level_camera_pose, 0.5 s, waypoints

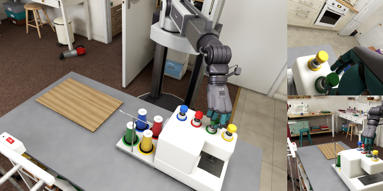R 294 522 489, -1 100 0, 11 0 -99, 35, tips 15 22 122, 24 72 123, 6 73 123, -8 30 76, -18 32 68. Base. Camera 798, 4 65 76, 100 -6 0
R574631372499600500511500401035t500500500i500500500m500500500r500500500l500500500 B500500500

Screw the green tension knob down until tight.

R574631373500600499590499457036i500501500m500499500r500501501l500501502 B500500501
